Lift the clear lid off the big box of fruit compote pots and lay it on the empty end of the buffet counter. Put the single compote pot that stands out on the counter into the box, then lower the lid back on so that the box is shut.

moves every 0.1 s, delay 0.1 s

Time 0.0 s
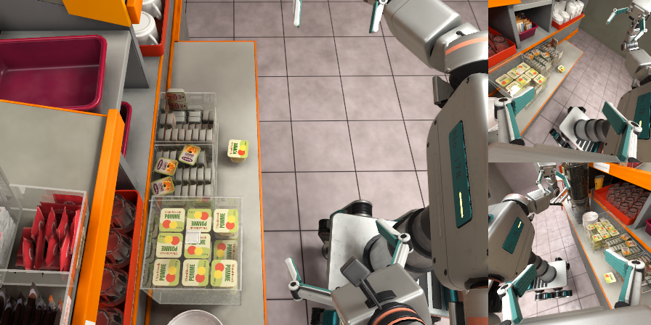C563 R552652400492562422401502512144e594683477 L542658289485567573592481536144e546685197

hold
R497502496500501500500 L501500495
R493504490500504500500 L502500488
R485509480500508500500 L503500475
R478514469500512500500 L504500461
R470519458500516500500 L505500451
R465522450501519500500 L506500447e541508464
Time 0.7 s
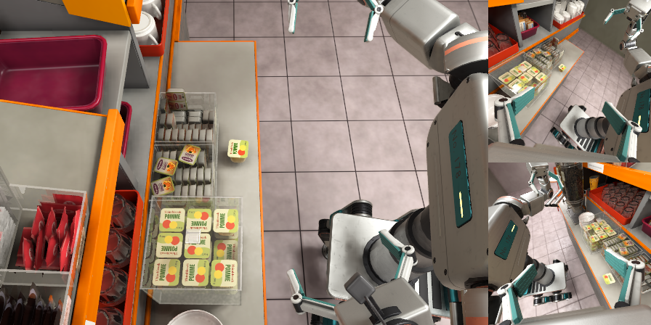C563 R547655393485562423402503521144e589685474 L543658281485567573592481536144e554687189

R462524446501521500500 L506500453e537506470
R461525444500522500500e467513473 L505501463
R461525444500523501500e466510470 L503500476
R461526444500524501500e465507467 L502501487
R462526444500524501500
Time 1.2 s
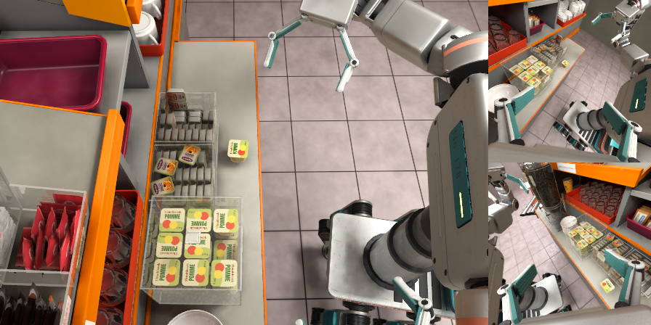C563 R533664374467564430411503545144e579689466 L545658266485567573592481536144e564689181

R463527445500524501500
R464527446500524501500 L500500499
R466528447500524501500
R468527448500525501500e468483457
R469528449501525501500e471471460
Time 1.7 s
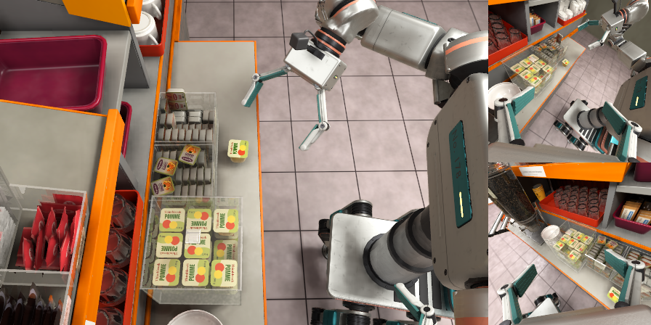C563 R519675352446564445430502571144e566688451 L545658265485567573592482536144e566689180

R470527451501525501500e474457459
R471528453501525501500e477448456
R472528454501524501500e480443451
R472528455501524501500e483442442
R473528457501525500500e486445434
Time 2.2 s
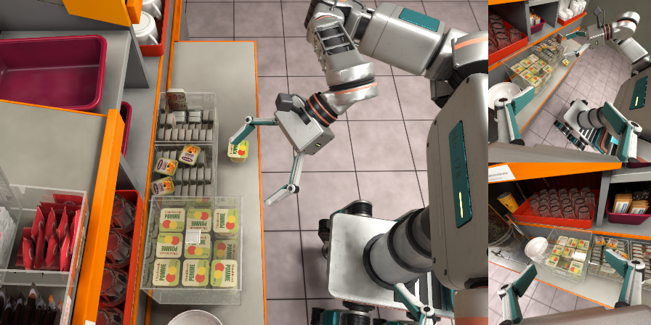C563 R508685332431564466457501590144e555672433 L545658265485567572592482536144e566689180

R474528457501525500500e490450427
R476526460501524500500e495457425
R478524464501522501500e500463426
R482519471500518501500e503473437
R487514479500514501500e504482451
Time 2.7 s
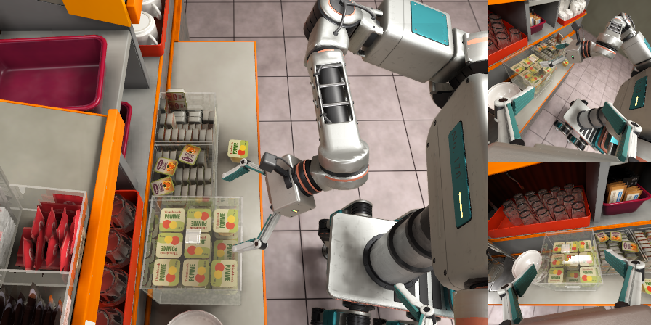C563 R497697314424565493491500600144e552651400 L545658264485567572592481536144e566689180

R492509487500509501500e504488468
Re502495483
R498502498500502500500
hold
hold
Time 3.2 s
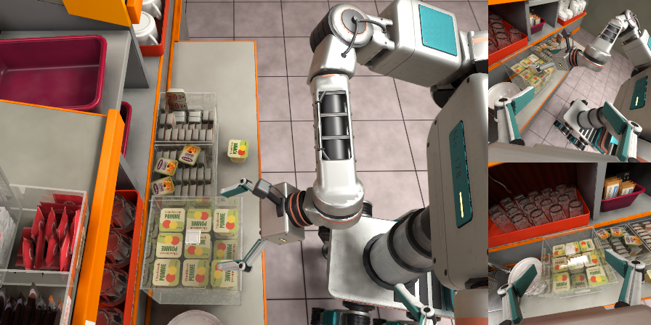C563 R495700309423564501501500600144e553649392 L545658264485567573592481536144e566689180

hold
R496504500500500500483
R491509500500500500460e500501498
R483517501500500500460e500501496
R477523501500500500460e501499495
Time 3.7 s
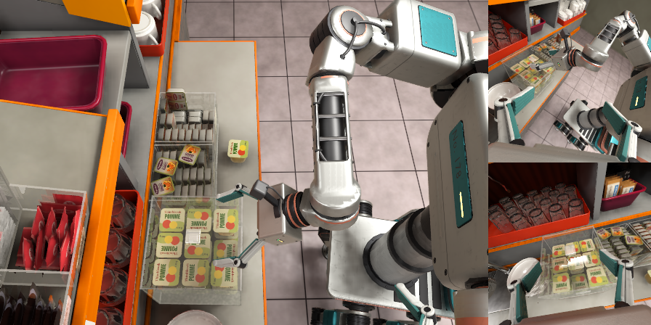C563 R492703309423564501501500600103e553649391 L545658265485567573592481536144e566689180

R474526502500500500460e497510495
R475526502500500500471
R478524501
R481520501
R484516500
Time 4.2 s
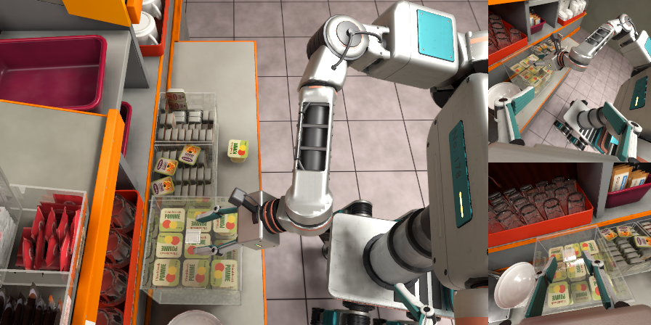C563 R483712310424564501501500600061e551654389 L545658265485567573592481536144e566689180

R488513501
R492509500
hold
hold
hold
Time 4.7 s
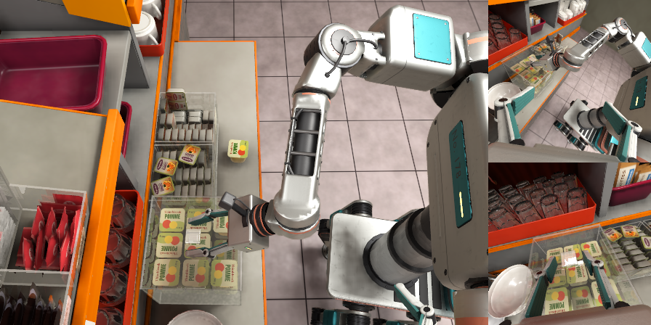C563 R480716310423564501501500600061e551657389 L545658264485567573592481536144e566689180

R500500500500500500468
hold
hold
hold
R500499500500500500494
R500495500
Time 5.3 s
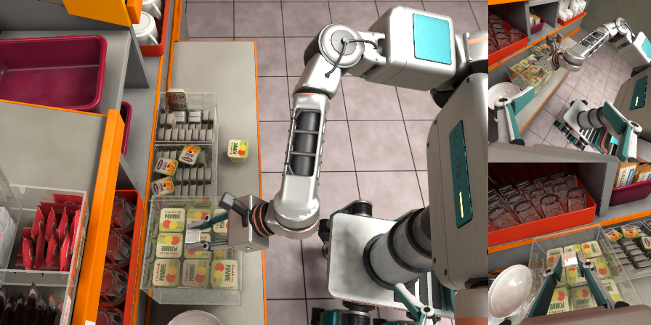C563 R480716310423564501501500600032e551657389 L545658264485567573592481536144e566689180

R500490500500500500493
R500485500500500500504
R500484500
R500488500
R500493500
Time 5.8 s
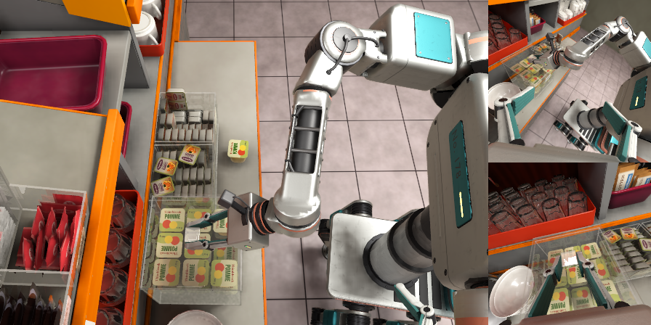C563 R480712310424565501501500600033e551655389 L545658264485567573592481536144e566689180

hold
hold
hold
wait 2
R501499508e502492508
R502499518e503486515
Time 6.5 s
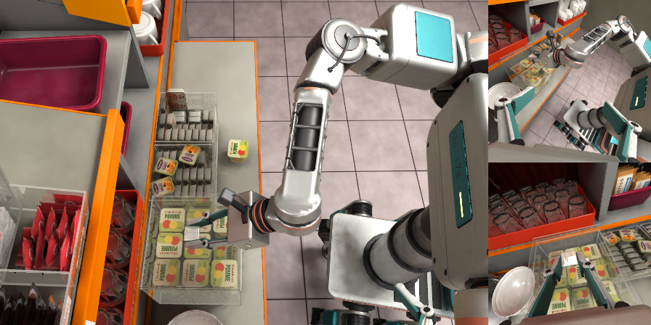C563 R479711310424565501501500600033e551654389 L545658264485567573592481536144e566689180

R503498534e503485531
R504498547e504486544
R504498560500500500500
R505498567
R505498571
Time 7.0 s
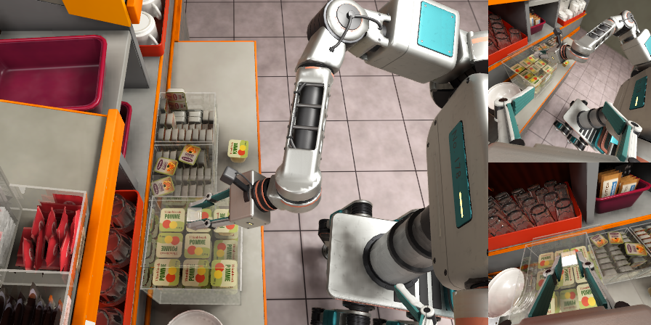C563 R480710325423564500501500600033e553649407 L545658264485567573592481536144e566689180

R505498573
R505499574
R505499575
R505499575
R505499574e532502563
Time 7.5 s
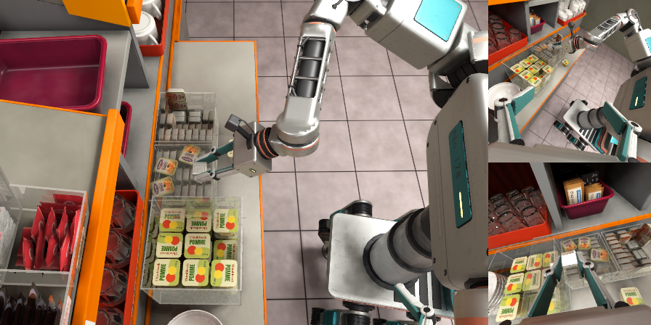C563 R482710351423564500501500600033e558649429 L545658264485567573592481535144e566689180

R505500574
R504501574
R504501574
R504502574
R504502574e545511548
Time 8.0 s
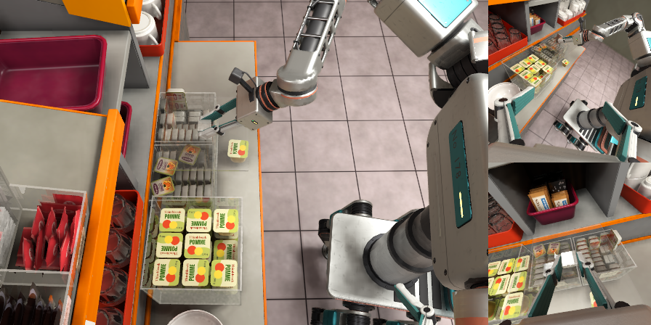C563 R483710384423564500501500600033e575653458 L545658264485567573592481535144e566689180

R504502574
R503502574
R503502575
R503502575e548514533
R503502575e547514529
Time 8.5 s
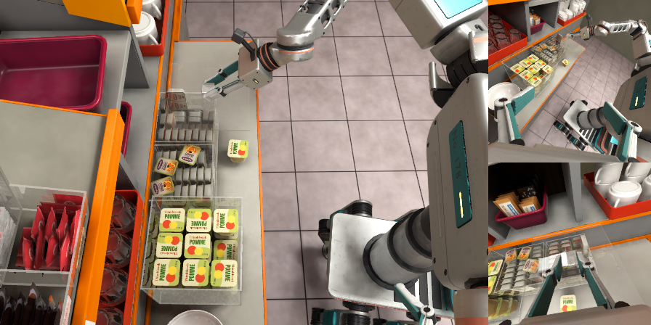C563 R484711410423564500501500600033e590658472 L545658264485567573592481536144e566689180

R504502574e544518525
R503503574e541518521
R503506573e539516518
R503512572
R503526563
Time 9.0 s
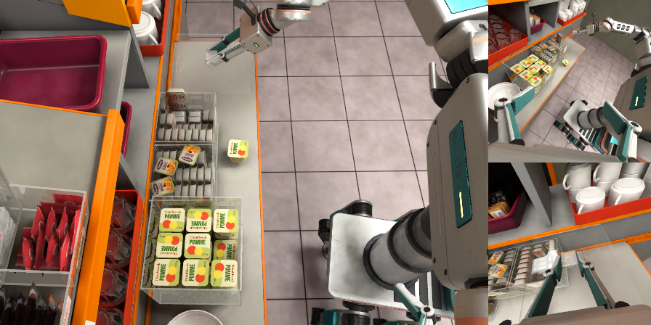C563 R485713443424564500501500600033e610665483 L545658265485567573592481536144e566689180

R503541553
R502557535
R501565520
R501571508e493522499
R501572502e488523497
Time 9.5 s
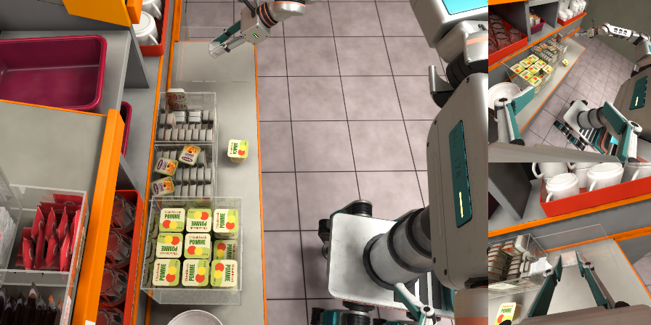C563 R485729459423564500501500600033e614672485 L545658265485567573592481536144e566689180

R501573499e486525496
R501572498e486529495
R501565498e488528495 L500500500
R501555498e488527494
R501541498e491521495
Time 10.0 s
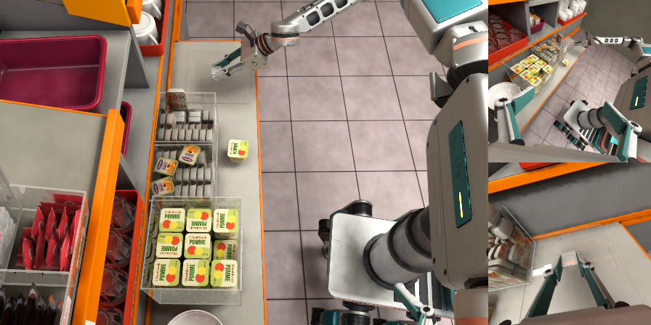C563 R485758460423564501501500600033e609682484 L545658265485567573592481536144e566689180

R502531499e494516496
R501521500
R501516500
R501510500
hold
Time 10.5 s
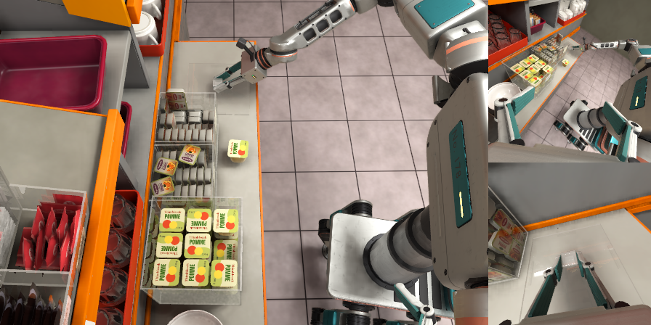C563 R486771460423564501501500600033e606690482 L545658265485567573592481536144e566689180

hold
hold
R500501500500500500532
R501500500500500500533
R505496499500500499500
R512490498500500498519
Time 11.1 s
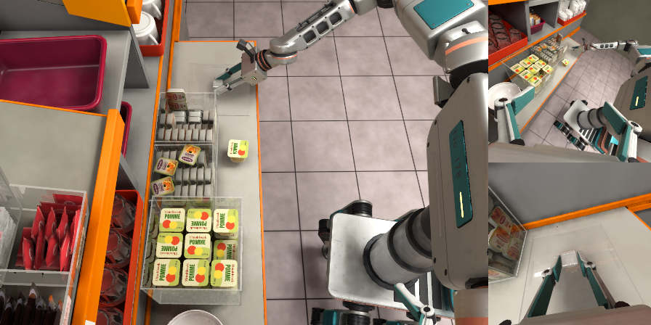C563 R486772459423564501501500600061e607690482 L545658265485567573592481536144e566689180

R522482497500500496500
R532475495500501494500
R539468488499501492500
R543464479499501489505
R540465466499501487500e514474505
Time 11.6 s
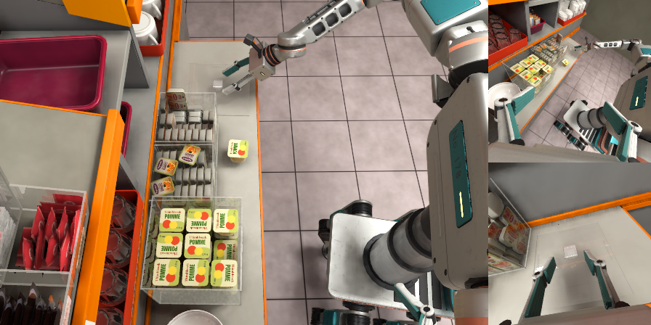C563 R496763457428569502502500600071e616683486 L545658265485567573592481536144e566689180

R533469454499502485500
R521477443499502484500
R510484436499502483505
R501491433499502483500
R495494431499502483500e433480471
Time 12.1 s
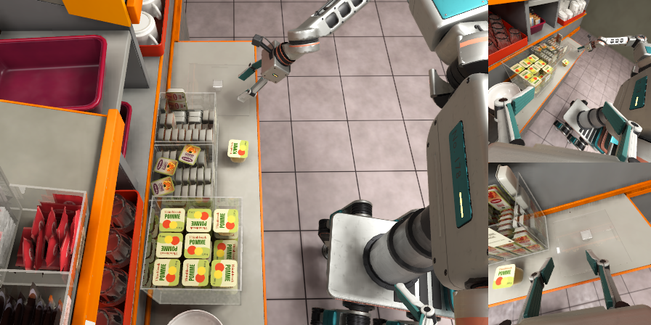C563 R506753438442582502505501600077e607675483 L545658265485567573592481536144e566689180

R491495431499502484500
R491496432500502485503
R492500435500501487500
R494504439499501490500
R495510446499501492500
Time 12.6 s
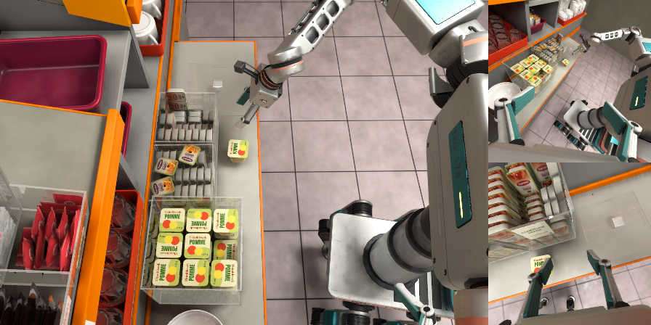C563 R504751414459591503507500600080e586669471 L545658265485567573592482536144e566689180

R497513453
R498513464
R499512474500500499500
R499508484
Re495500495
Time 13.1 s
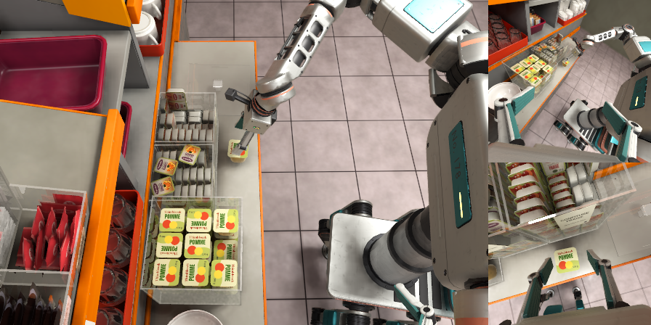C563 R502756395466594503508500600080e572671459 L545658264485567573592481536144e566689180

hold
hold
hold
hold
R500507500
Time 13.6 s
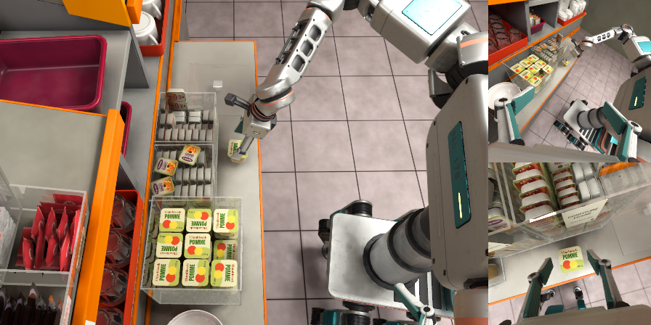C563 R502757394466594503508500600080e571671458 L545658265485567573592481536144e565689180

R500513500
R500518500
R500518500
R500514500
hold
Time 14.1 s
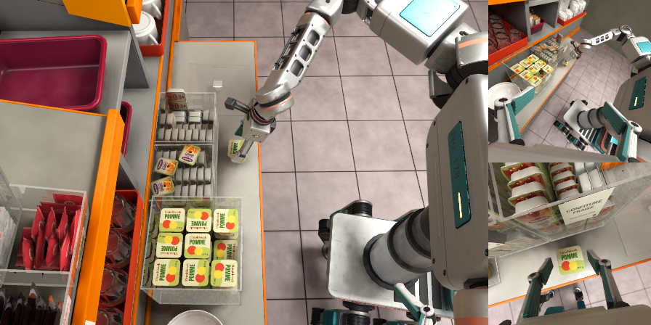C563 R502762394466594503508500600080e571673458 L545658265485567573592481536144e565689180

hold
hold
hold
R501500500500500500478
hold
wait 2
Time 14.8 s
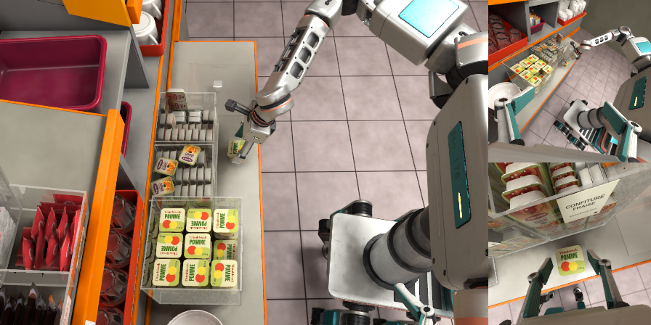C563 R502763394466594503508500600069e570675458 L545658265485567573592481536144e565689180

hold
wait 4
Re502507502
R499500500e502514502
R499497500e503516503
R500491500
